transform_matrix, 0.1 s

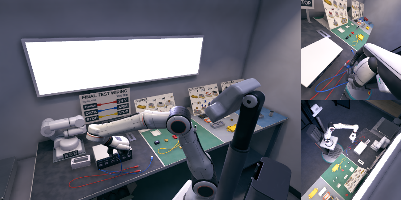R 551 140 157, 11 0 -99, -22 -97 -2, 0, tips 25 51 155, 26 80 158, 9 64 89, -15 62 79, -31 60 72. Base. Camera -119 620 921, 60 -68 -42, -75 -67 2
matrix: 0.968 -0.224 0.113 0.551 -0.225 -0.974 -0.002 0.140 0.111 -0.024 -0.994 0.157; gripper: 0.000; thumb: 0.025 0.051 0.155; index: 0.026 0.080 0.158; middle: 0.009 0.064 0.089; ring: -0.015 0.062 0.079; little: -0.031 0.060 0.072
base: 0.000 0.000 0.000

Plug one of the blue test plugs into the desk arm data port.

matrix: 0.945 -0.316 0.090 0.542 -0.315 -0.949 -0.016 0.130 0.090 -0.013 -0.996 0.104; thumb: 0.027 0.069 0.146; index: 0.029 0.063 0.148; ring: -0.014 0.062 0.079; little: -0.031 0.060 0.071
